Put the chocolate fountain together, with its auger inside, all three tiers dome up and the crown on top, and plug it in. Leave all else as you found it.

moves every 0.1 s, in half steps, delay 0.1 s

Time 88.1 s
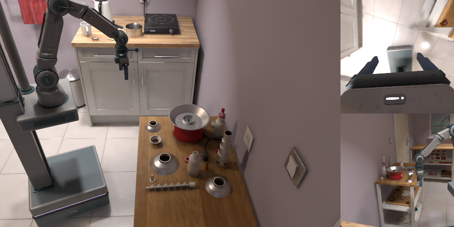C538 R437708605500600500539500408110e373597576

hold
R500486500
R500464500
R500452500
R500458500
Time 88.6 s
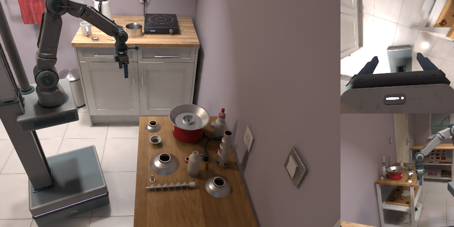C538 R437703605500600500539500408110e371596575

R500472500
R500484500
R500492500
hold
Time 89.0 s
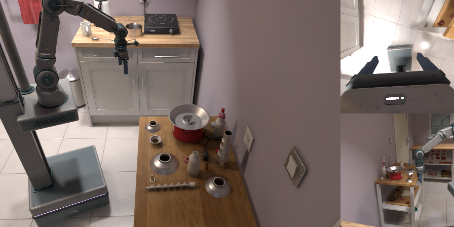C538 R437698605500600500539500408110e368595573

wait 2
B500500496
B500500488
B500500479
R502500499 B500500470
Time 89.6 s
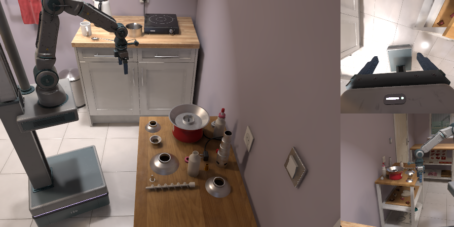C538 R438698604500600500538500407110e368595573

B500500463
B500500455
R500498497 B500500448
B500500442
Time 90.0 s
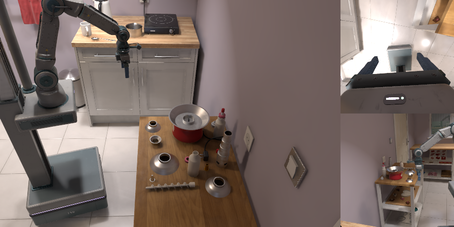C538 R442698593500600500529500404110e370595569

B500500436
B500500431
B500500426
B500500421
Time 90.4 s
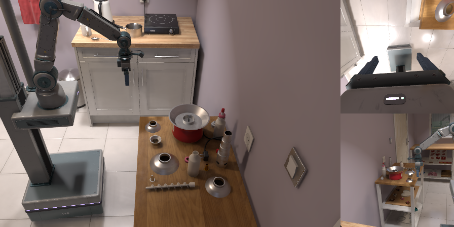C538 R447698572500600500511500401110e371595561

B500500417
B500500414
R500500497 B500500412
B500500410
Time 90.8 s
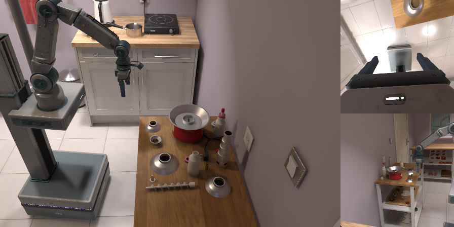C538 R448698544500600500488500401110e372595551

B500500409
B500500409
B500500411
B500500412
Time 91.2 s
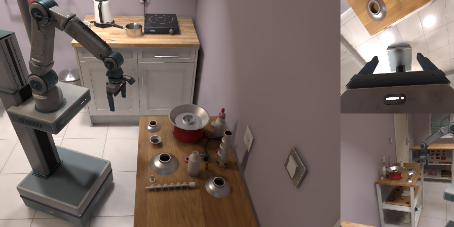C538 R441698514500600500464500407110e369595540

B500500415
B500500418
B500500422
B500500427
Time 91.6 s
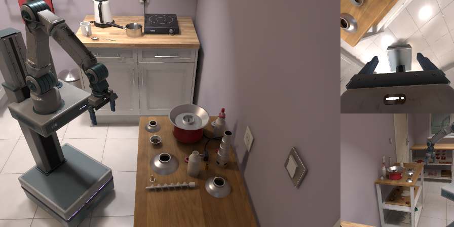C538 R428698488500600500443500418110e365595530

R501500502 B500500432
B500500439
B500500445
B500500452
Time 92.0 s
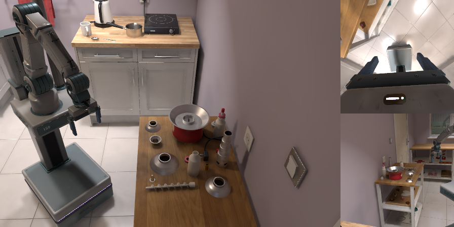C538 R415698472500600500429500429110e359595524

B500500459
B500500467
R501500502 B500500475
B500500483
